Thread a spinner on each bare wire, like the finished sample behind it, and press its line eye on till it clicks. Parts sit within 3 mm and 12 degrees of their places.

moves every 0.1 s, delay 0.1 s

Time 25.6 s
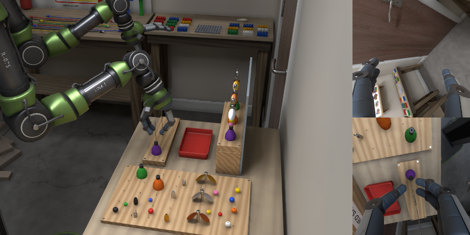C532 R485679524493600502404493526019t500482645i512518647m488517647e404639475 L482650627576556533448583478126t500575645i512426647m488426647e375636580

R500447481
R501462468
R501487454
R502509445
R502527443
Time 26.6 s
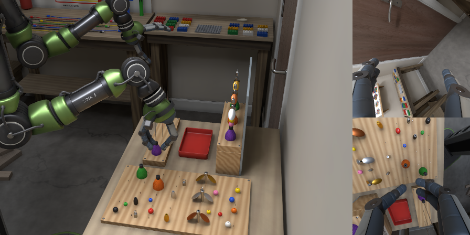C532 R487676491493600502404492526019t500482645i512518647m488517647e394639468 L482650627576556533448583478126t500575645i512426647m488426647e375636580

R500526488
R499517494
R499509498
hold
R500501500
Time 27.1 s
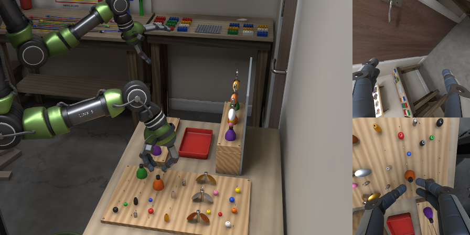C532 R487688485493600502404493526019t500482645i512518647m488517647e390639468 L482650627576556533448583478126t500575645i512426647m488426647e375636580

hold
hold
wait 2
R499504500
R499509500
R499514500
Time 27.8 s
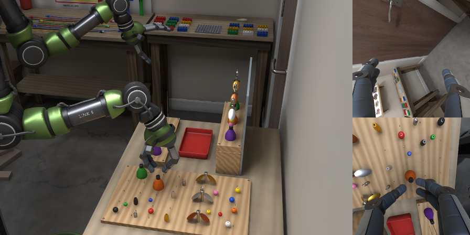C532 R487688485493600502404493526019t500482645i512518647m488517647e390639468 L482650627576556533448583478126t500575645i512426647m488426647e375636580

R499516500
R500513500
R499510500
hold
R499502500
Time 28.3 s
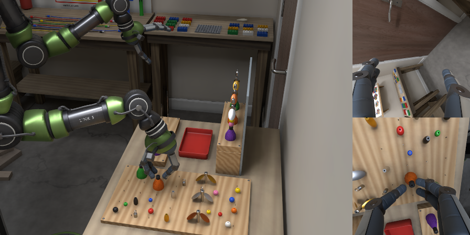C532 R488695485493600502404493526019t500482645i512518647m488517647e390639468 L482650627576556533448583478126t500575645i512426647m488426647e375636580

hold
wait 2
Rt500504500i500494500m500495500
hold
Rt500504500i500494500m500495500
Rt500505500i500494500m500495500
